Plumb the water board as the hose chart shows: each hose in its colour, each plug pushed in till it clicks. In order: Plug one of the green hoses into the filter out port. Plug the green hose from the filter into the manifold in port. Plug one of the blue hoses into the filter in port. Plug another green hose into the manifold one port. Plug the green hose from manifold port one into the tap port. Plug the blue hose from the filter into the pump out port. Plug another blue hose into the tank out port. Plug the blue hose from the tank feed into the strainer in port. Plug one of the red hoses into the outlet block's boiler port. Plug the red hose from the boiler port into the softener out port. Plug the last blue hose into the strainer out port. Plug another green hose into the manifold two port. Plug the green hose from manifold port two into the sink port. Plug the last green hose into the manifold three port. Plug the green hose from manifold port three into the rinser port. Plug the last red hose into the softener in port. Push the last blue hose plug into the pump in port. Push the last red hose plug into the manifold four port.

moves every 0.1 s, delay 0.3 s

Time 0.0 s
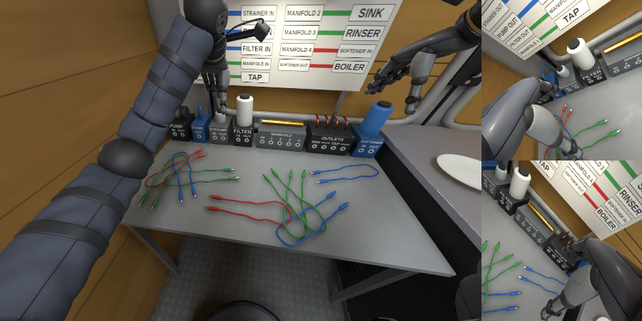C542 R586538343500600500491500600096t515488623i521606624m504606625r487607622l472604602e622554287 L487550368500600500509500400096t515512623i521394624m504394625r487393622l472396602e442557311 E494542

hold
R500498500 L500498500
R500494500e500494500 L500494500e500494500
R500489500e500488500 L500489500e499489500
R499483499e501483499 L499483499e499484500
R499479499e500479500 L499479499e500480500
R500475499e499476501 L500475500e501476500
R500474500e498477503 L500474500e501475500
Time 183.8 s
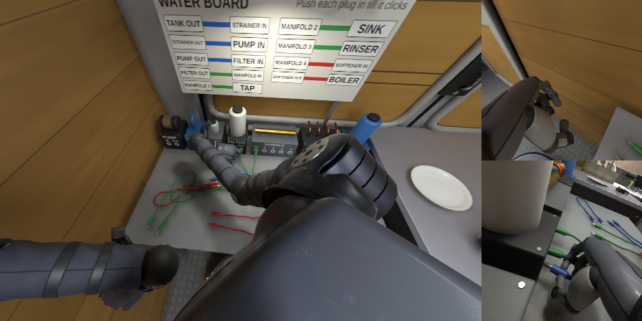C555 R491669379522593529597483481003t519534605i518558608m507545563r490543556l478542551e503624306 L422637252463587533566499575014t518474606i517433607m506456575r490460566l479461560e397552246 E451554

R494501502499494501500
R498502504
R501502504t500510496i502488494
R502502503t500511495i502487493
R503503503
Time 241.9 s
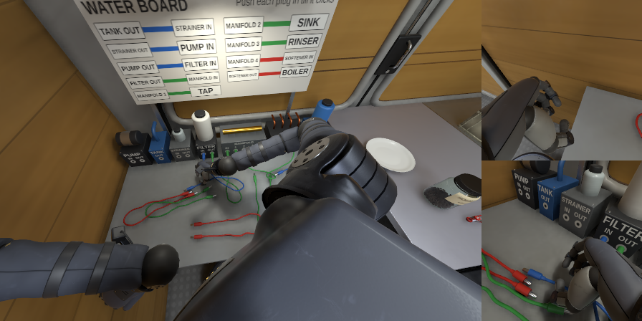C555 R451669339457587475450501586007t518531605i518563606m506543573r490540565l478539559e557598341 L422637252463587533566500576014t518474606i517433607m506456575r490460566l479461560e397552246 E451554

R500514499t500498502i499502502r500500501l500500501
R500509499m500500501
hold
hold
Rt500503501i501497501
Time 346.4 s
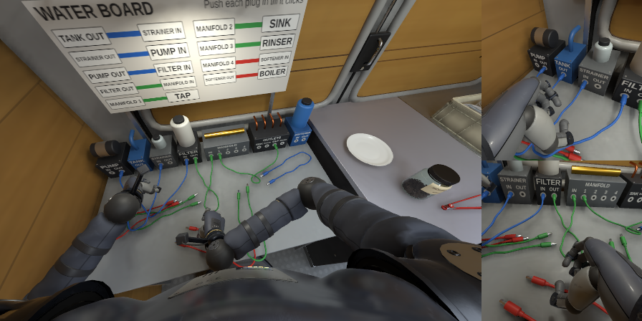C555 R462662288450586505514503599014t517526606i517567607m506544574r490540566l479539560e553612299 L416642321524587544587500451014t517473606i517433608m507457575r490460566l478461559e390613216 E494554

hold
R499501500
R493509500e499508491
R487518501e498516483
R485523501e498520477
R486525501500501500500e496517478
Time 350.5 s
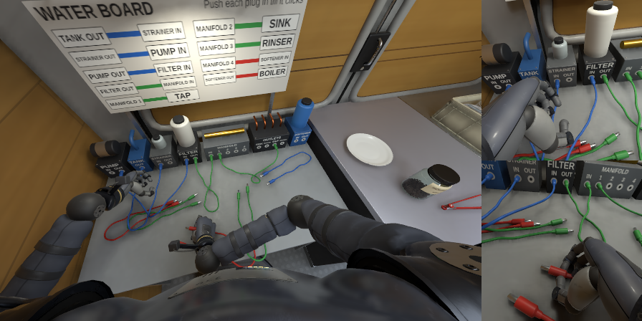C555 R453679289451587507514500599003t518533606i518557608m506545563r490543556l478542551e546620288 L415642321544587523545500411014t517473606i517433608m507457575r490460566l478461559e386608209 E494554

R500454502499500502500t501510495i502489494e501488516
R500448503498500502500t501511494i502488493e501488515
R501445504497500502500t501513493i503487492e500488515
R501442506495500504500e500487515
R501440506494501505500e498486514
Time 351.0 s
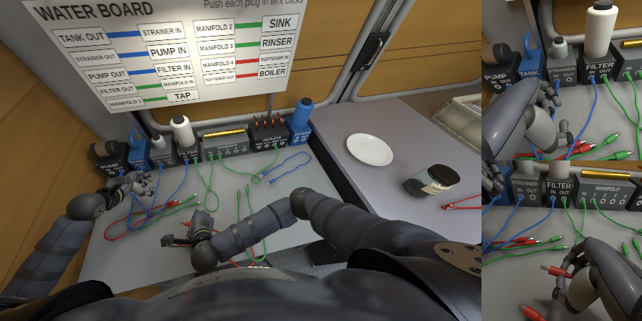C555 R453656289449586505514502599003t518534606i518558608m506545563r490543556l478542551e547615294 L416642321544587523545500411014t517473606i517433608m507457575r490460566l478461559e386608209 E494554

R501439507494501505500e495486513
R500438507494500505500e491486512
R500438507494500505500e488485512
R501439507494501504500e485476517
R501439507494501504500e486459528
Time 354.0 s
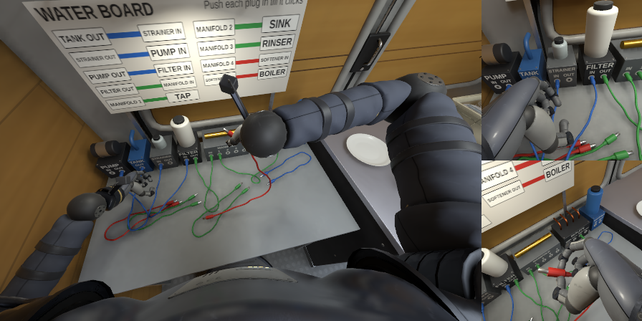C555 R497591331444578529565519573002t517534607i524556608m506545563r490543556l478542551e583549319 L416643321544587523545500411014t517473606i517433608m507457575r490460566l478461559e386608209 E494554

R530548521501513492500e504520497
R530548521501513492500e503521497
R530548521501512492500e502522496
R530548521500512492500e499520497
R531548521500513492500
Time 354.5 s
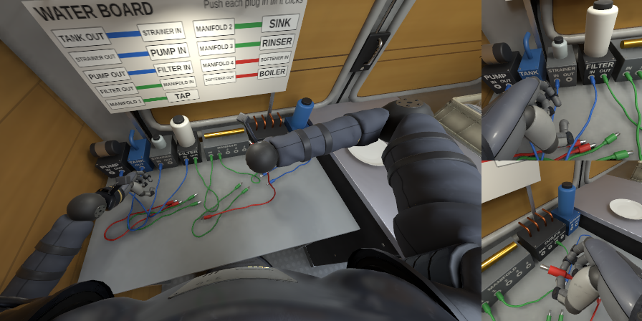C555 R515618343466583543583505556002t518534606i518557608m506545563r490543556l478542551e587561317 L415642321544587523545500411014t517473606i517433608m507457575r490460566l478461559e386608209 E494554

R530547521500513492500
R528546522499513493500e497538489
R525544523499512494500e495542487
R519541525498509494500
R511533527498506496500
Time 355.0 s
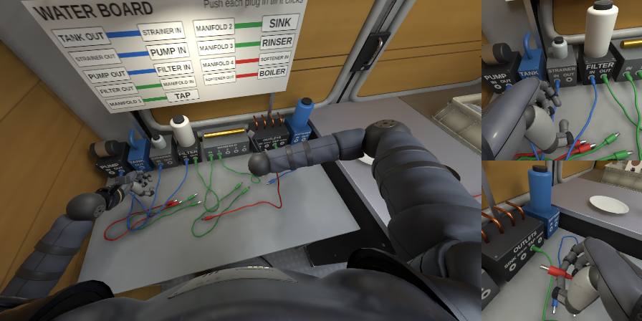C555 R533645355490587549594492534002t518534606i518557608m506545563r490543556l478542551e586573315 L415642321544587523545500411014t517473606i517433608m507457575r490460566l478461559e386608209 E494554

R504518517499504498500
R500505505
Rt502511494i502489494
Rt501507496i501493496
Rt501506497i501494497
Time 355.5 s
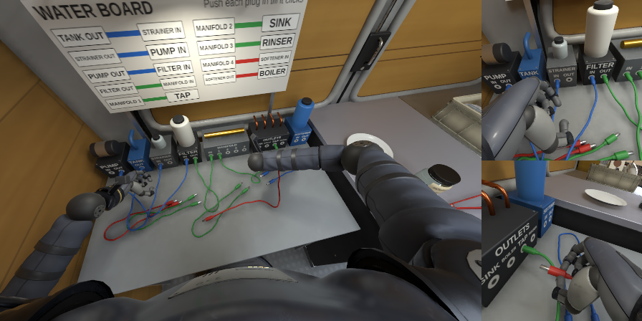C555 R541662366503589546596485522002t518534606i518557608m506545563r490543556l478542551e580587311 L416642321544587523545500411014t517473606i517433608m507457575r490460566l478461559e386608209 E494554

hold
hold
R500501502
R499509513
R497518525499501499500
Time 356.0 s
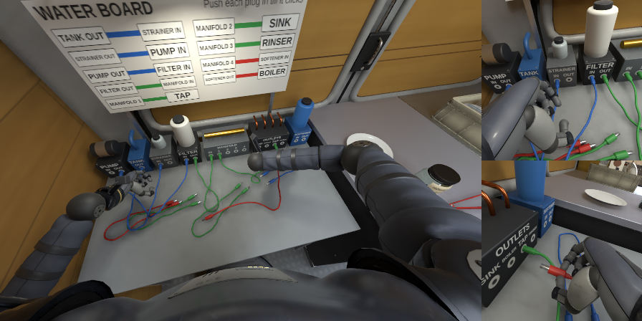C555 R541661366503588546596485522003t518533607i518558608m506545563r490543556l478542551e580588312 L415642321544587523545500411014t517473606i517433608m507457575r490460566l478461559e386608209 E494554

R496518527498501499500
R495513523t501508496i502491495
R497507513t501509495i502490494
Rt501510495i502489494
Rt501509495i502490495
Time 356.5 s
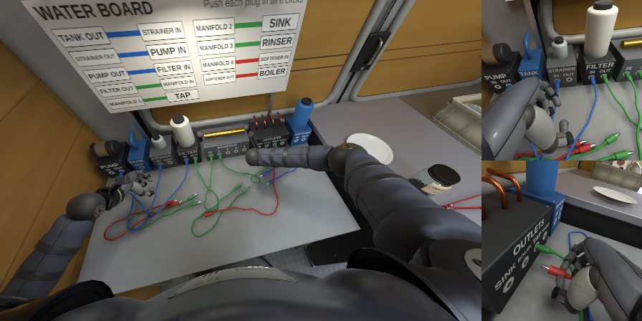C555 R540669377504589545597485521003t518533607i518558608m506545563r490543556l478542551e571591312 L416642321544587523545500411014t517473606i517433608m507457575r490460566l478461559e386608209 E494554

Rt500506497i501494497
hold
hold
hold
hold
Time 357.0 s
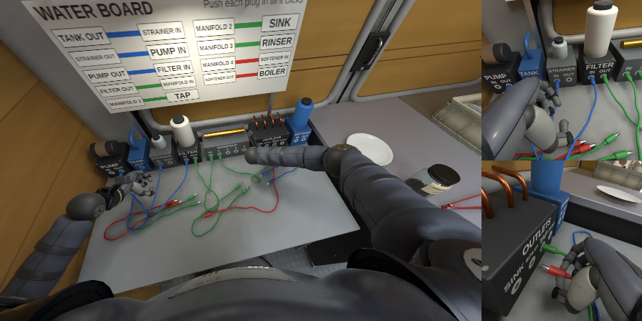C555 R539669378504589545597485521003t518533606i518558608m506545563r490543556l478542551e570592312 L415642321544587523545500411014t517473606i517433608m507457575r490460566l478461559e386608209 E494554

hold
R499499504497501499500e492495504
R497498508495502499500
R497497509496501499500i501493496
R498499506
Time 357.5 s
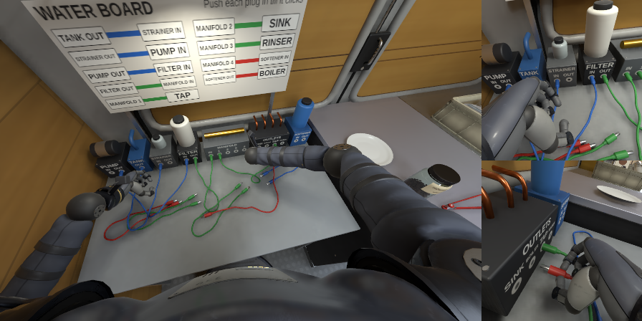C555 R540669379505590544597485521003t518533606i518558608m506545563r490543556l478542551e570592312 L415642321544587523545500411014t517473606i517433608m507457575r490460566l478461559e386608209 E494554

R499499505
R500500505i501493497
R500500504
hold
hold
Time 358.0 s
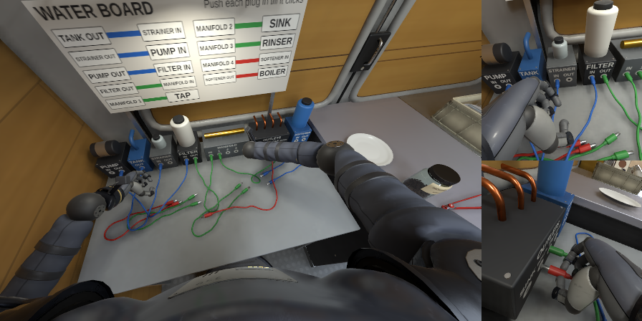C555 R538669383506591540597484521003t518533606i518558608m506545563r490543556l478542551e564590314 L415642321544587523545500411014t517473606i517433608m507457575r490460566l478461559e386608209 E494554

R499500501507500502500t501507497i502492496
R499501503513499503500t501510495i502489494
R499500507510499502500i502489493e502509495
R498499510504500501500t501508496i502491495e497507496
R498500506t501503499i501497499
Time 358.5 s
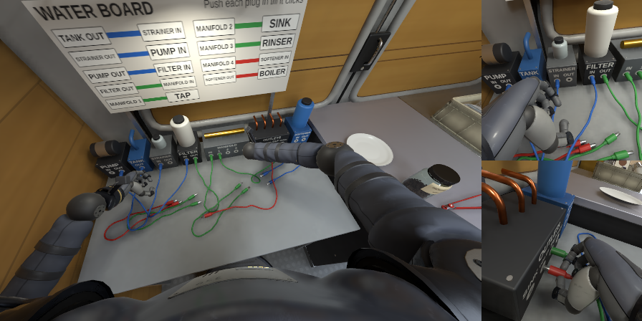C555 R538669383505589546597485520003t518533606i519558608m506545563r490543556l478542551e565591314 L416642321544587523545500411014t517473606i517433608m507457575r490460566l478461559e386608209 E494554

R499500500t501499500i500501500
R502500493500499500500t501497500i500502500
R504500488499498500500
R503500490i500501500e511504496
Rt500501500i500502500m500499503r500499502l500499501
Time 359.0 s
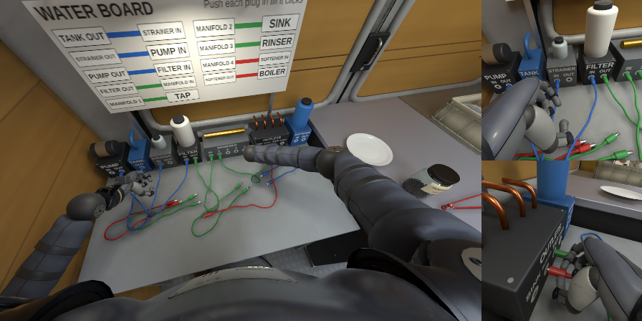C555 R538669384503585552597485520005t518532607i518560608m506545563r490543556l478542551e567593312 L416642321544587523545500411014t517473606i517433608m507457575r490460566l478461559e386608209 E494554

R500500499m500499507r500496503l500500503
Rt500504500i500495500m500499511r500497510l501498508
Rt500505500
R500500500i501495500
Rt500501500i501494499
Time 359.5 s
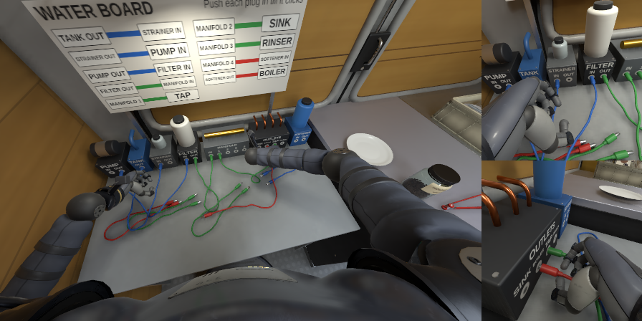C555 R539669382502586551597485521004t518532606i518560608m506543570r490540560l478541555e570594311 L416642321544587523545500411014t517473606i517433608m507457575r490460566l478461559e386608209 E494554

Rt500501498i501496497
Rt501510494i502489493m500500498r500501498l500500498
Rt502518489i504483488m500500497r500500497
Rt502519489i504482488m500500497r500500497l501500497
Rt502514493i503486492m500500497r500500497
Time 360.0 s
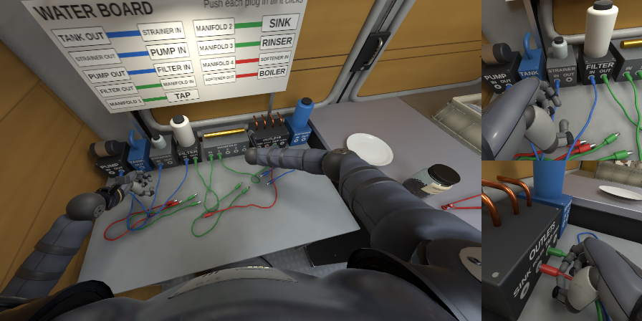C555 R539669382502586551597485521000t518535606i519554608m507543574r490540566l479539559e570594311 L415642321544587523545500411014t517473606i517433608m507457575r490460566l478461559e386608209 E494554

Rt501510495i502489494m500500497r500500497l501501498
R499500502t501511495m500500497r500500497l500500498
R498499506t502513493i503487492m500500497r500500497l500500498
R496498510t502516491i503485489m500500497l500500498
R496497514t502518489i503483487m500500497r500501497l500501498
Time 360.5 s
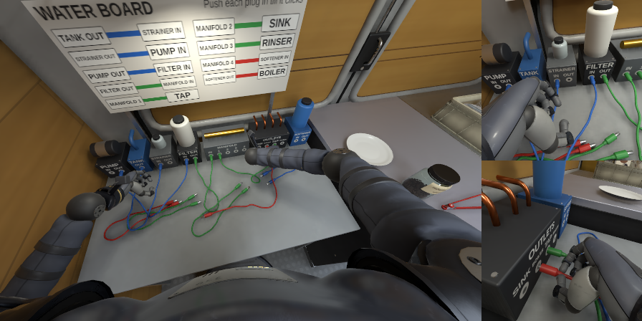C555 R539669382503586551597485521000t518536606i520554608m507544568r490540561l479540555e569595311 L415642321544587523545500411014t517473606i517433608m507457575r490460566l478461559e386608210 E494554

R496497516t503520488i505481486m500500497l500501498
R496498513t503522486i505479484m500501498
R497498512t504523485i505478483m500501498r500501499l500501499
R499499505l500501499
R500500498r499501499
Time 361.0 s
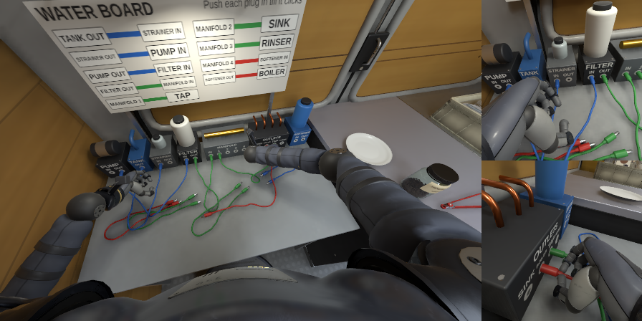C554 R538669385503586551597485521000t517536606i519554608m507544564r490541557l479541552e567595313 L415642321544587523545500411014t517473606i517433608m507457575r490460566l478461559e386608211 E494554

R501500497
R500500498
Rr500502499
R500500499t503519487i505480485
R501500499t502518489i504482487
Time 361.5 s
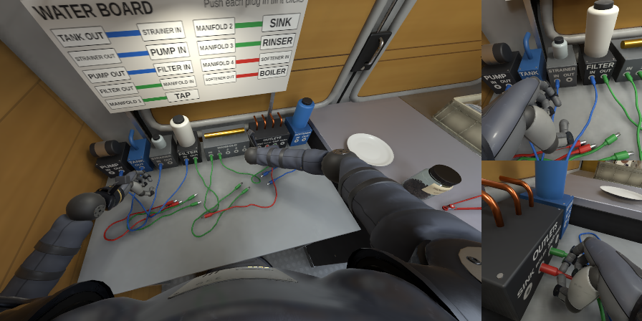C555 R539669382502586551597485521000t517537606i519553608m507545563r490542556l478542551e569595310 L416642321544587522545500411014t517473606i517433608m507457575r490460566l478461559e386608209 E494554

Rt502512493i503489491m500500502r500499502l500499501
Rt501501499i500502497m500499504r500498506l501498505
Rt500493501i499511499m500499509r500497507
R501500498t500490502i499512500m500499506r500498507l501498506
Rt499491502l500499504
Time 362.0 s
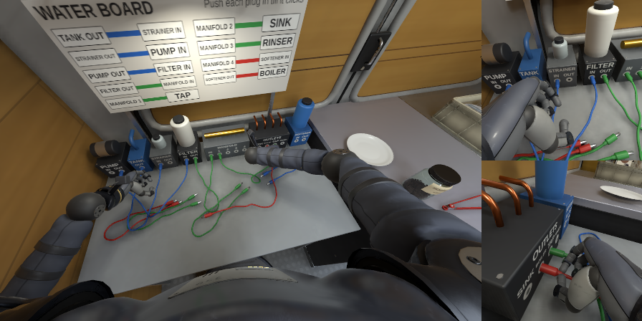C555 R539669382502586551597485521000t517537606i519554608m507544564r490542557l478541552e569595310 L416642321544587523545500411014t517473606i517433608m507457575r490460566l478461559e386608209 E494554

R499500500t500497499m499500504l500500503
Ri499500500r500500502
Ri500499500
R500499500
R500497499
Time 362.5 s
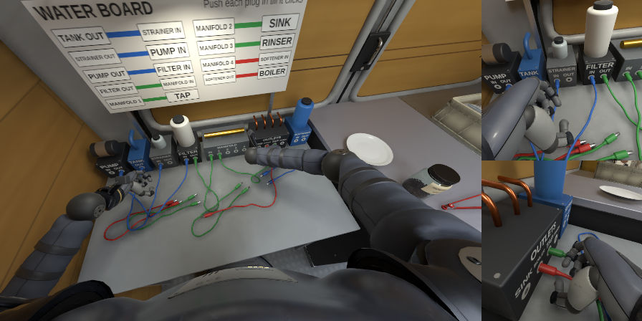C555 R538669382502586551597485521012t518528607i518566608m506543573r490540565l478539559e569595311 L415642321544587523545500411014t517473606i517433608m507457575r490460566l478461559e386608209 E494554

R500488493
R499479484500498500500
R495475473500492501500
R491477464500485502500t499498500i499502500e535494492
R487486460500479502500e536501485
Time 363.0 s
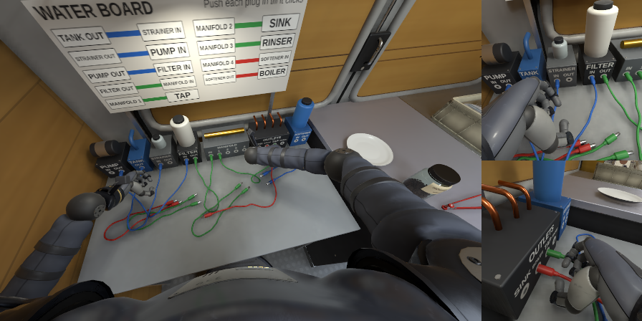C555 R538665380502586551597485521011t518528606i518566608m506543574r490540566l479539559e571594311 L416642321544587523545500411014t517473606i517433608m507457575r490460566l478461559e386608209 E494554

R483496460499474502500t500499500e533504482
R480502461498471502500
R479504461498470503500
R480504462498470503500
R480504462498471502500e521491492
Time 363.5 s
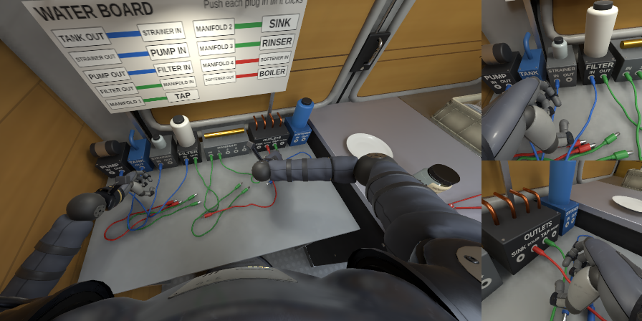C555 R530657360481586547583488555014t517527606i517568608m506543574r490540566l479539559e589592305 L415642321544587523545500411014t517473606i517433608m507457575r490460566l478461559e386608210 E494554

R480503462498471502500e517489494
R479503462497470502500e515490494
R479503463497470501500e512491496
R479503463497471501500e509491498
R479503464497472501500e505491501
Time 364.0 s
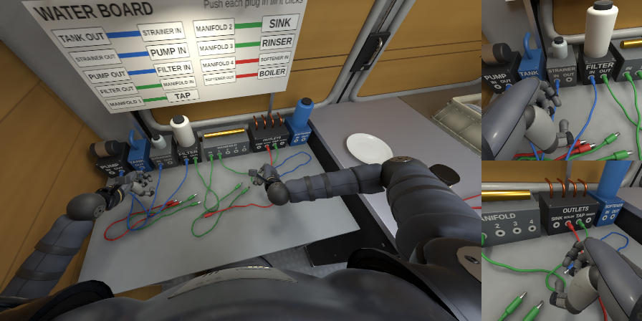C555 R516660336455586522535494593014t517527606i517568608m506543574r490540566l479539559e602588299 L415642321544587523545500411014t517473606i517433608m507457575r490460566l478461559e386608209 E494554

R481503467497473501500e501492503
R484503474498478500500e499494505
R489501482499485500500e497495505
R494501490499492500500e498497503
hold
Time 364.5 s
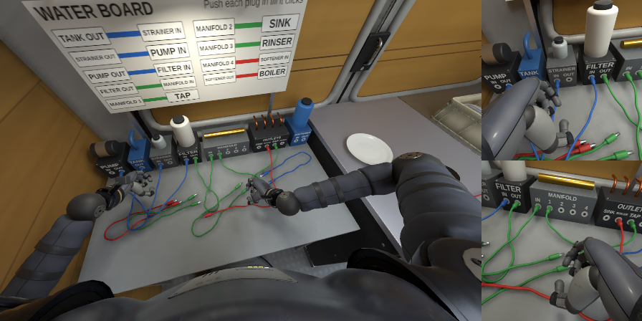C555 R506661317450586495489499599014t517527606i517568608m506543574r490540566l479539559e605584299 L415642321544587523545500411014t517473606i517433608m507457575r490460566l478461559e386608209 E494554

hold
hold
hold
R493509499500506500500t500504500i501495500
R486518497500511500500t500502500i501497499r500500499
R483523495500513500500t500507498i501493497m500500498r500501498l500500498
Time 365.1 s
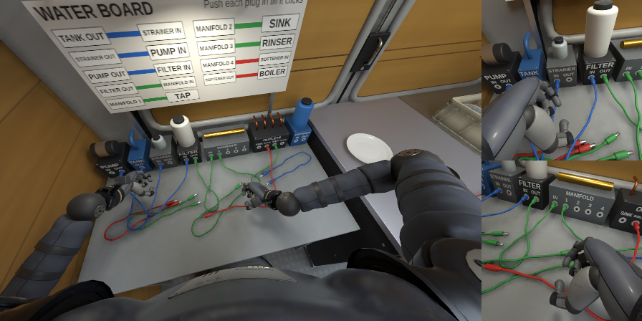C555 R504661313451586489479500598014t517527606i517568608m506543574r490540566l479539559e604583301 L415642321544587523545500411014t517473606i517433608m507457575r490460566l478461559e386608209 E494554

R484525496500513500500t500500499i500498499m501500500r500501500l501500500e475531496
R489524497500510500500t501504498i501494498m500500498r500500499l500500499e480523497
R495520499500505500500t500499501i500501501m500500501r500500501l500500501 L500500500
R499517500t500502500i500497500m500501500r500500499
R500514500t499498502i499503502m500500502r500500501
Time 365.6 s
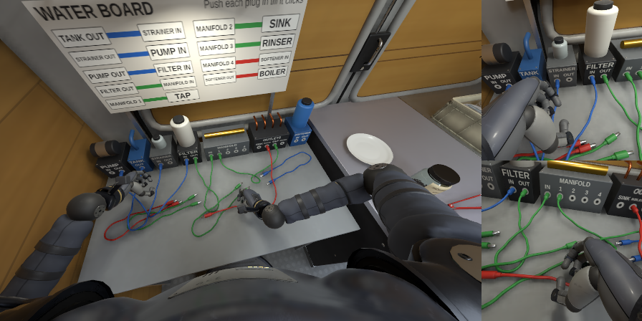C555 R496673312450586500500500600006t518531605i518561606m506543573r490540565l479539559e592598299 L416642321544587523545500411014t517473606i517433608m507457575r490460566l478461559e386608209 E494554

R500508500t500499501m500500501
R500503499m500500501
Rt500504501i501496501
Ri500496501
Ri500496501
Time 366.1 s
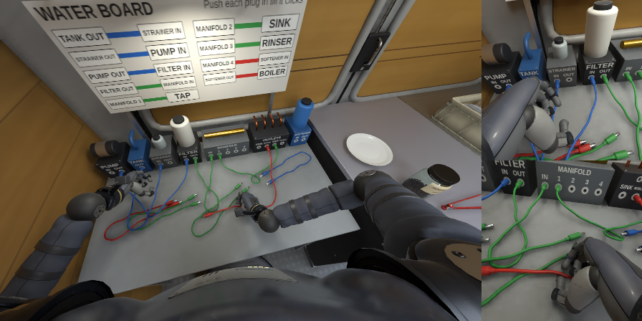C555 R496679312450586501501500600005t518532606i518561607m506543574r490540566l479539559e590602298 L415642321544587523545500411014t517473606i517433608m507457575r490460566l478461559e386608210 E494554

Rt499502500i500495500
hold
Rt499498500i500495500
Rt499497500i500496500
Ri500496500
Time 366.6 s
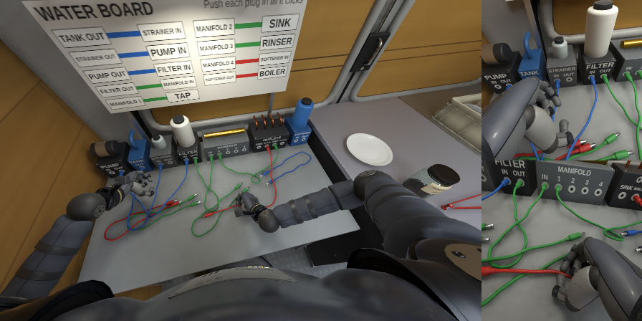C555 R496679312450586501501500600000t518536606i519556607m506543574r490540566l479539559e591602298 L415642321544587523545500411014t517473606i517433608m507457575r490460566l478461559e386608210 E494554

Ri500496500
Ri500496500
R500496498499497500500
R500483498499491500500t499502500i500498499e508483509
R499468500500488501500t500509496i502493495m500500497r500500498l500500498e512472514
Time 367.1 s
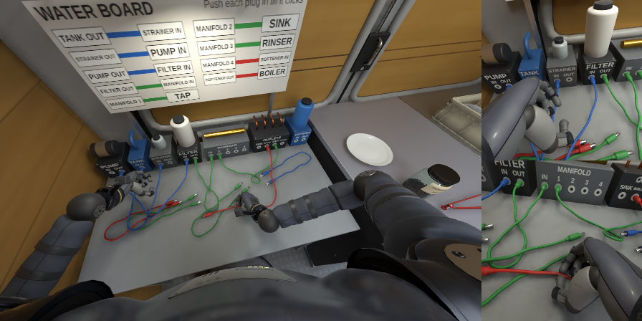C555 R496679313450587501501500600000t518534606i519552608m506543574r490540566l479539559e590602298 L415642321544587523545500411014t517473606i517433608m507457575r490460566l478461559e386608210 E494554

R499460500500487500500t501514493i503489492r500500497e513468514
R497457499500489500500t500509496i502492495m500500497r500500497l501501497e510468513
R495456498500493500500t500509496i502492495m500500497r500500497e506471512
R499458497t500508496m500500497r500500497l501501498e507474509
R506460497t500509496m500500497r500500497l500500498e512475504
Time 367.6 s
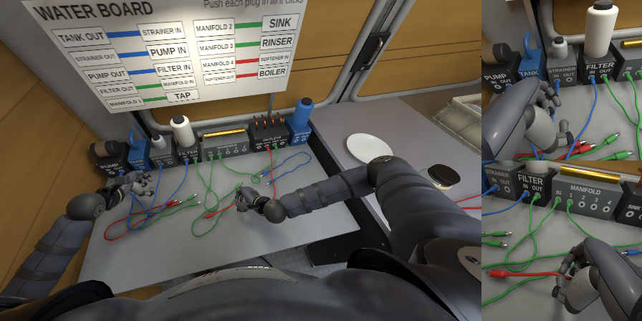C555 R495662311451586491482500598000t518535606i519551608m506543571r490540563l479540557e596588304 L415642321544587523545500411014t517473606i517433608m507457575r490460566l478461559e386608209 E494554

R519469497500501500500t500510495i502491494m500500497r500500497l500500498e522477495
R533482498500502500500t500512494i502489493m500500497l500500498e533480483
R541493499500503500500t501513493i503488492m500500497r500501497l500501498e539485473
R543499500500503501500m500500497l500501498e540486467
R541504499499503501500t500508496i501492495l500501498e534488466
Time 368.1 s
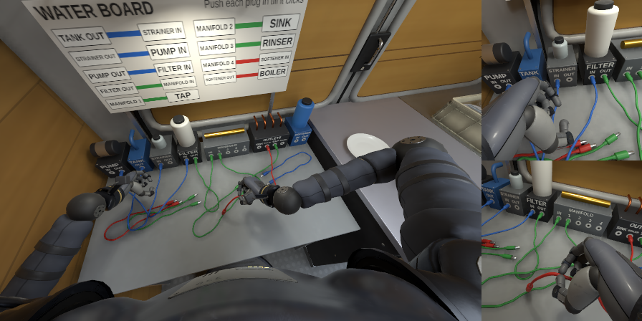C555 R503644310451587491481500598000t518535606i519551608m507544566r490540559l479540554e606575302 L416642321545587523545500411014t517473606i517433608m507457575r490460566l478461559e386608209 E494554

R538507499500503500500m500501498r499501499e529490467
R534511499500503500500e522493471
R530514500m500501499r500501499
R526516501500502500500r500502499
R523517501
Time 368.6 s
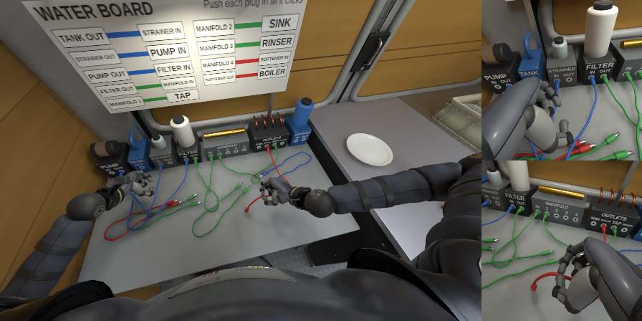C555 R523645310450586493487500599000t519535607i521550608m507544563r490541557l478542551e621570288 L415642321544587523545500411014t517473606i517433608m507457575r490460566l478461559e386608209 E494554

R520518500500502499500
R518519500
R518519500500501500500
R518519500500502500500
R518519500500502500500
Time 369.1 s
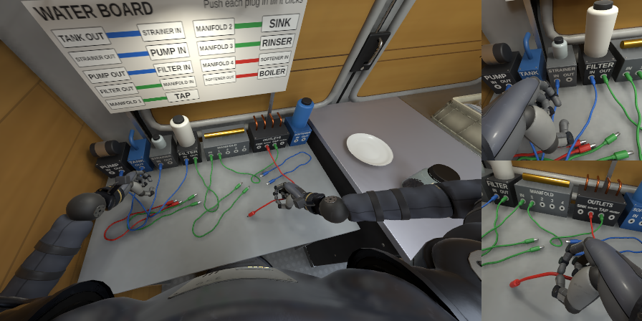C555 R536655310450587495490500600000t519535607i521550608m507545562r490543556l478542551e628569277 L415642321544587523545500411014t517473606i517433608m507457575r490460566l478461559e386608209 E494554

R518519500
R518519500500501500500
R518519501500502500500
R518519500500502500500e499505498
R518519500500502500500
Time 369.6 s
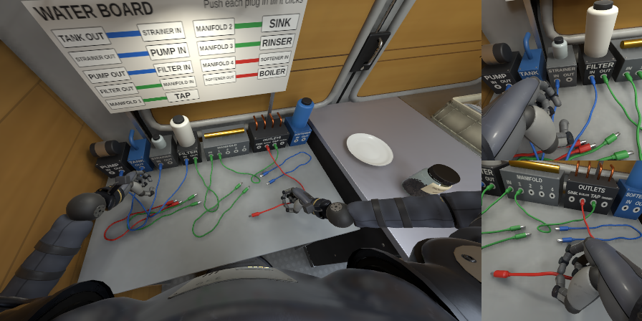C555 R547666310450586496493500600000t519535607i521550608m507545562r490543556l478542551e630572271 L415642321544587523545500411014t517473606i517433608m507457575r490460566l478461559e386608209 E494554

R516518500
R515516500500501500500
R511511500
R505505500
hold
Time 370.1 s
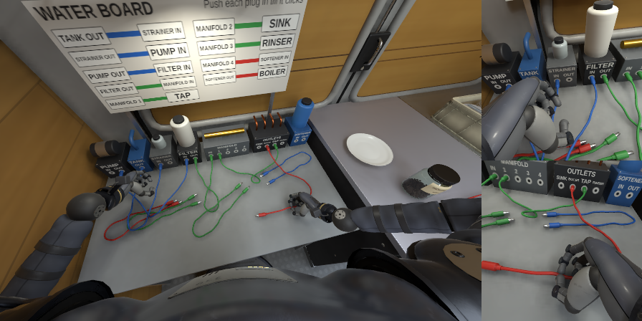C555 R555676310450586497495500600000t519535607i521550608m507545562r490543556l478542551e630574269 L415642321544587523545500411014t517473606i517433608m507457575r490460566l478461559e386608209 E494554

hold
hold
hold
Ri499493495
Rt499501499i499499498m500499503r500499502l500499501
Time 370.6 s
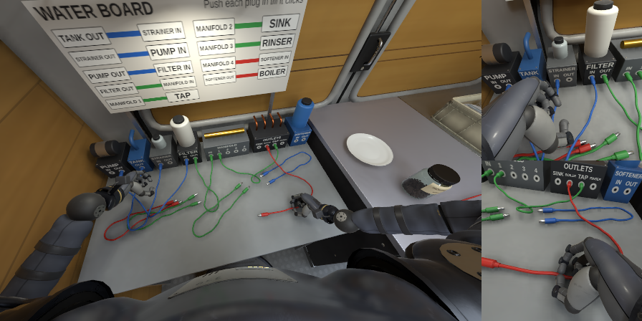C555 R558678310450586498496500600000t519535607i521550608m507545562r490543556l478542551e630575269 L415642321544587523545500411014t517473606i517433608m507457575r490460566l478461559e386608209 E494554

Rt498492501i497513500m500498507r500498506l501498505
Rt497484500i496523500m500499507r500496507l501497506
Rt498485500i497523500m500500506r500498507l501499506
Rt499491500i497513500m500500506r500500505
Rt500497500r500501504l500500502
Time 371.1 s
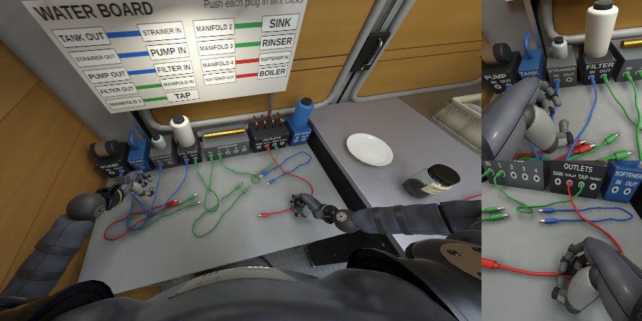C555 R558678310450586498496500600005t518531607i520558608m507543567r490541560l479540554e630575269 L415642321544587523545500411014t517473606i517433608m507457575r490460566l478461559e386608209 E494554

Rr500501503l500500501
hold
R500500500
hold
hold
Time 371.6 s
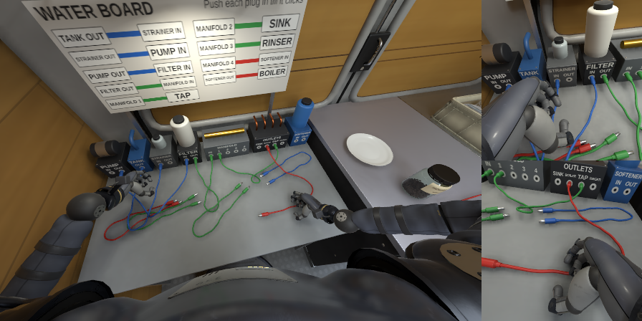C555 R558678310450586498496500600026t516518607i516576608m507543574r490540567l479539559e630575269 L415642321544587523545500411014t517473606i517433608m507457575r490460566l478461559e386608209 E494554

R500496500t500501499i500499499r500500499
R500483500t500504499i500496499m500500499r500500498
R500471500t500504500i500496500m500501500r500500499
R500467500i500495500
R499470500t500502500i500495500
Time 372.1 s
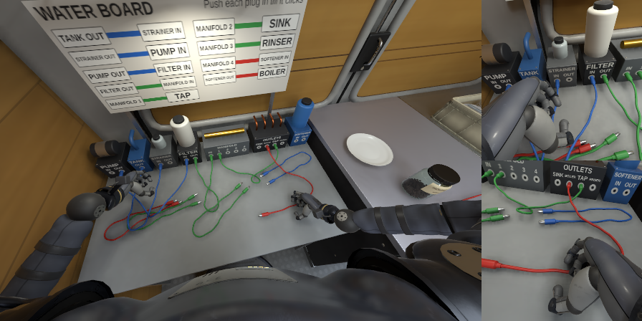C555 R558676310450586498496500600025t516519606i516575607m507543574r490541567l479539559e630575268 L415642321544587523545500411014t517473606i517433608m507457575r490460566l478461559e386608209 E494554

R499483500
Rt501503500i500498500
Rt501503500
Rt500501499i500497499m500500499
R499500500t500501500i500500501m499500500
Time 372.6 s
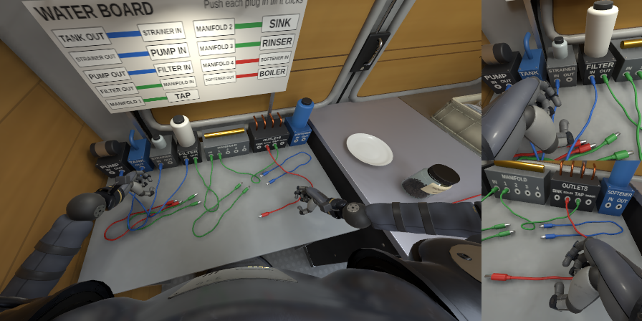C555 R557663310450586498496500600017t516524606i517568607m507544574r490541566l479539559e634566263 L415642321544587523545500411014t517473606i517433608m507457575r490460566l478461559e386608210 E494554

R490499499500498500500t500504499i501496499m500500499r500500499l500500499
R472498497500493501500t500501501i500501501m500500501r500499500l500500501e493506519
R455497494500488501500i500501500l500500501e487510531
R450496491500485500500e484510535
R459496489500486499500t500499500e484507531
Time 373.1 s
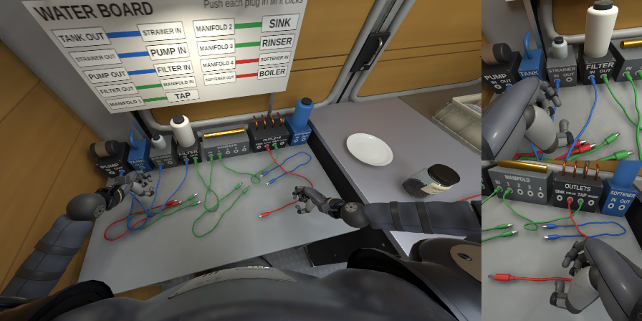C555 R554663310450586496493500600012t517528606i518565607m506544574r490540566l479539559e633566264 L415642321544587523545500411014t517473606i517433608m507457575r490460566l478461559e386608210 E494554

R475497491501491499500r500501500
hold
R499500498500499500500
hold
hold
